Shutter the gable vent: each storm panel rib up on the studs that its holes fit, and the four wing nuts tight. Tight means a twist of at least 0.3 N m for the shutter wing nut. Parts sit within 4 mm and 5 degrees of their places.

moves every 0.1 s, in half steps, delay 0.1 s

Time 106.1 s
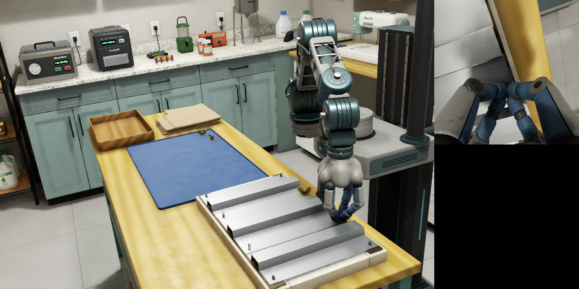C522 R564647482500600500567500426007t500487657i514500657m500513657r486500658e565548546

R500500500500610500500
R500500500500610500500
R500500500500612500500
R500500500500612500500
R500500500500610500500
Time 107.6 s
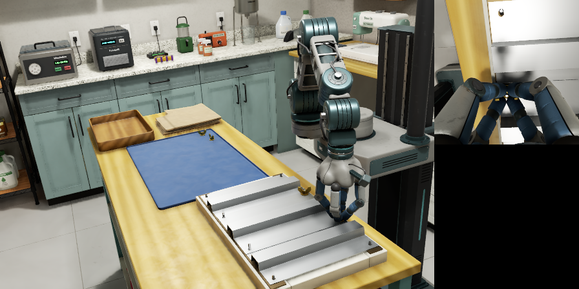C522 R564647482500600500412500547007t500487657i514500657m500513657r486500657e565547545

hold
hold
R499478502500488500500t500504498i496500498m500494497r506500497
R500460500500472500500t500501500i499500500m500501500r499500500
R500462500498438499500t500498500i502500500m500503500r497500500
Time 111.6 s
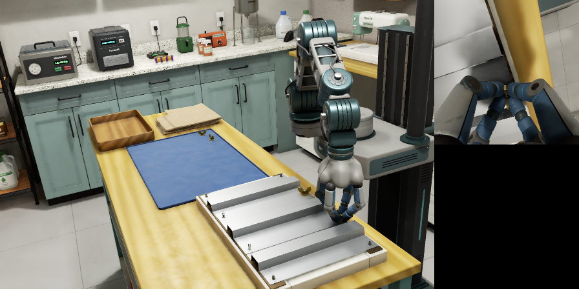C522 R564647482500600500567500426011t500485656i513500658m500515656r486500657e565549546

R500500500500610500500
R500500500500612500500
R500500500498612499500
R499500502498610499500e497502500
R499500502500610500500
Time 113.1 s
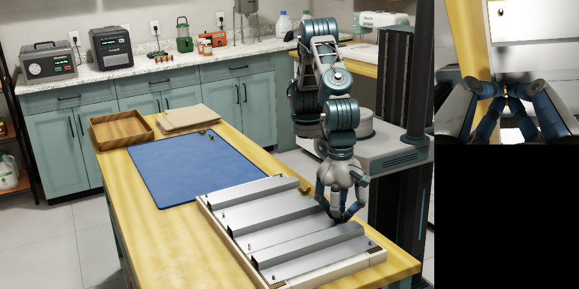C522 R564647482500600500412500547011t500485657i513500658m500514657r486500657e565547545

hold
R502478501500488500500t500504498i489500494m500494497r510500495
R502458501500472500500t500501499i496500498m500498499r503500498
R500460500498438499500t500498500i501500500m500501500r498500500
R500478500498406499500t500495501i506500501m500504500r495500501
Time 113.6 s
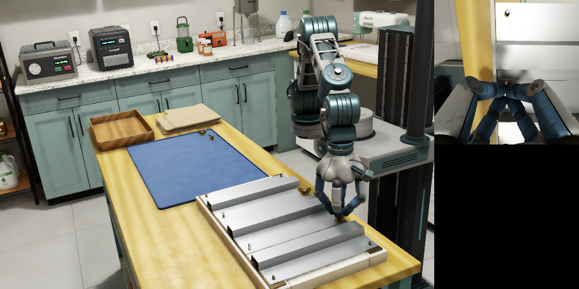C522 R564643482500600500406500534009t500486656i510500657m500514656r489500656e565546546

R498498499500388500500t500495501i511500501m500506501r491500501
R500502500502386501500t500496501m500506501
R500500500502386501500
R500500500500386500500
R500500500500386500500
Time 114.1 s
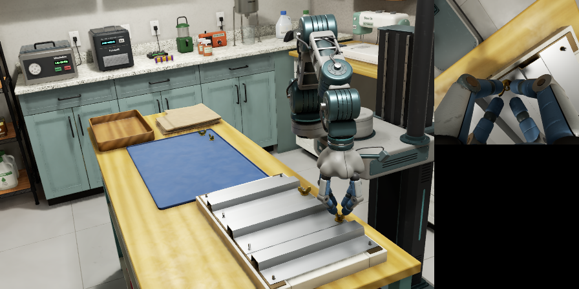C522 R564642482500600500420500440021t500480657i521500658m500520658r480500657e565546547

R499500502500386500500e498506503
R500500500500386500500
R500500500500384500500
R500500500500386500500
R500500500502386501500
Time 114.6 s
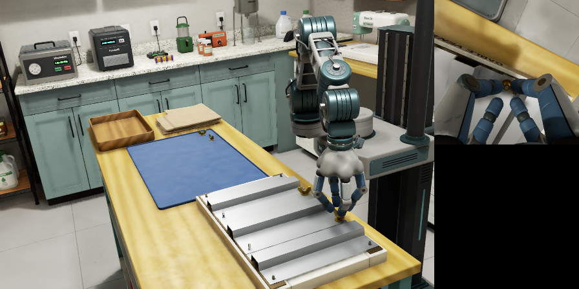C522 R564642482500600500512500401022t500480657i521500658m500521658r479500657e565546548

R500500500500386500500
R502500501500386500500
R500500500500386500500e498510506
R500500500500386500500
R500500500500386500500
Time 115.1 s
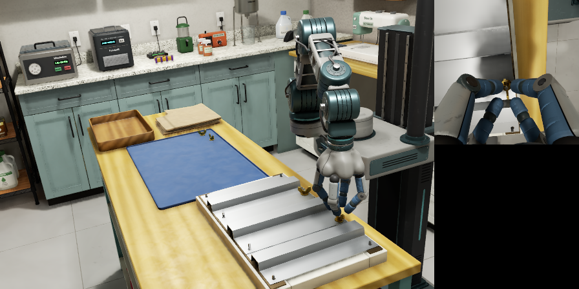C522 R564642482500600500591500459022t500480657i521500658m500521658r479500657e565547548

R500500500499386502500
R500500500499384502500
R499498502500386500500
R500500500500386500500
R500504500500390500500
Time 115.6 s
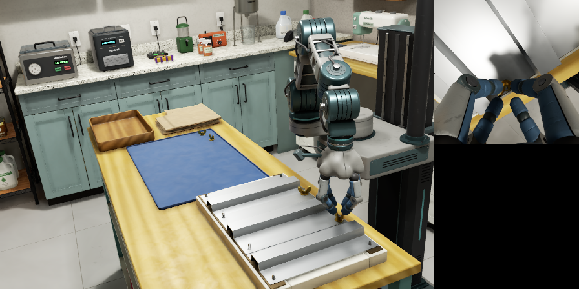C522 R564642482500600500582500557022t500480657i521500658m500521658r479500657e565548548

R502522501500416500500
R500538500500454500500t500505500i494500499m500494499r504500500
R500532500500518500500m500494499
R499512502500576500500t500505500i494500500m500495500r504500500
R500500500499606502500t500505500i501500500m500496500r502500500
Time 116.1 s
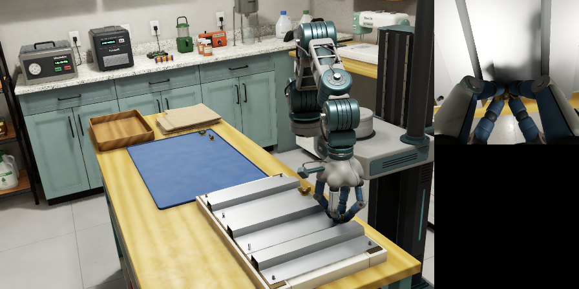C522 R564647482500600500558500582013t500484657i518500657m500516657r482500657e565550546

R500500500500610500500t500505500i501500500m500496500r499500500e499502504
R500502500500610500500t500501500m500495500
R500502500500610500500t500502498i493500497m500497498r505500498
R500502500500612500500t500505497i489500496m500492496r510500496
R500502500500612500500t500508495i485500493m500489493r514500493
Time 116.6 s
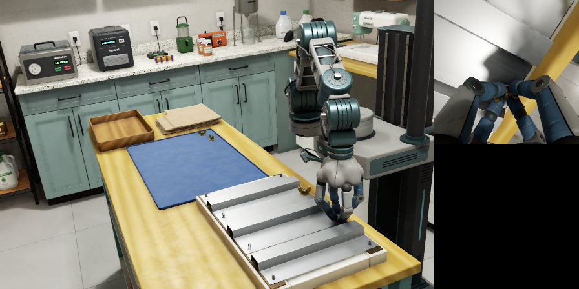C522 R564647482500600500600500496009t500486658i517500657m500514658r482500657e565549546

R500500500500610500500t500508496i487500494r512500494
R500500500500610500500i490500495m500488494r511500495
R500500500500610500500
R500500500500610500500e499504502
R500500500500610500500
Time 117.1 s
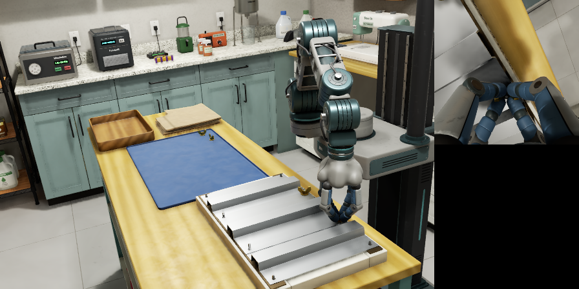C522 R564648482500600500551500414008t500487657i514500657m500514657r485500657e565548545

R499500502498610499500
R500500500500612500500
R500500500500612500500
R500500500500610500500
R499500502498610499500
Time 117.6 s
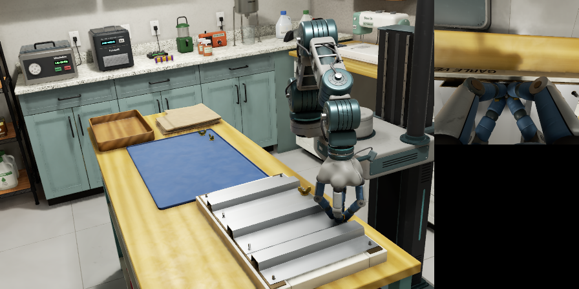C522 R564648482500600500455500411008t500487657i514500657m500514657r485500657e565548545

R499500502500610500500
R499500502500610500500
R500500500500610500500i491500496m500488493r509500496
R499500502500612500500e499502502
R499500502500612500500
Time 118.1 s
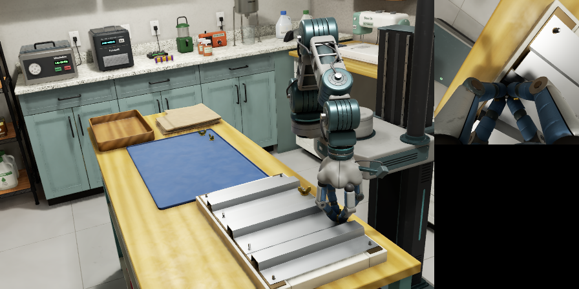C522 R564648482500600500401500489008t500487657i514500657m500513657r485500657e565547545

R499500502500604500500
R500500500500566500500
hold
hold
R500500503500500500500
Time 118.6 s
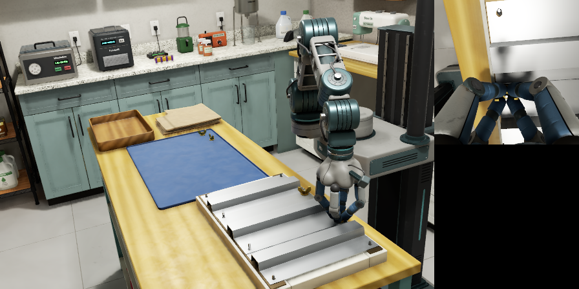C522 R564648482500600500412500547008t500487657i514500657m500513657r485500657e565547545

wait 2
R499478502500488500500t500504498i495500498m500494497r504500498
R499460502500472500500t500501500i499500500m500501500r499500500
R500462500500438500500t500498500i502500499m500503500r497500500
R502478501500406500500t500494500i505500499m500506500r494500500
R501498498500390500500t500492501i506500501m500507501r495500501
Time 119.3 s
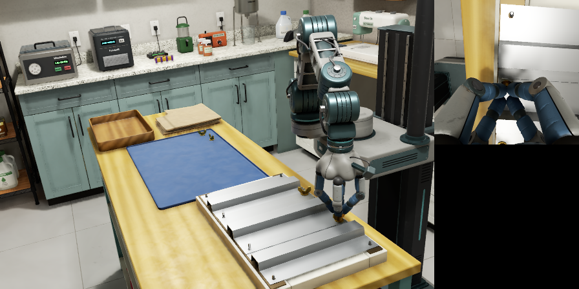C522 R564642482500600500403500526007t500488657i514500657m500513656r485500656e565546547

R500502500500386500500i505500501r496500501
R499500502500384500500
R500500500500384500500
R501500498500386500500m500501500r499500500e498510503
R500500500500386500500
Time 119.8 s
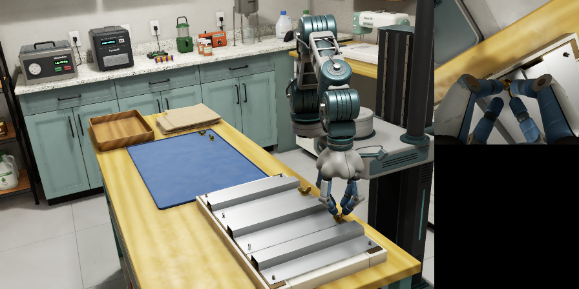C522 R564642482500600500427500431021t500480657i520500657m500520657r480500657e565546547

R499500502500386500500
R500500500500386500500
R501500498500386500500
R500500500500386500500
R500500500500386500500
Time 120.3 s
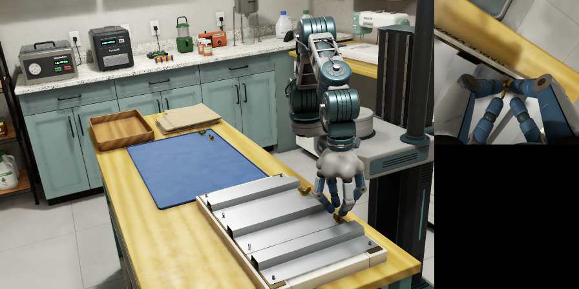C522 R564642482500600500522500402022t500480657i521500658m500520657r479500657e565547548

R500500500500386500500
R500498500500386500500
R500500500499386502500
R500500500499386502500
R502500501500386500500e499508504
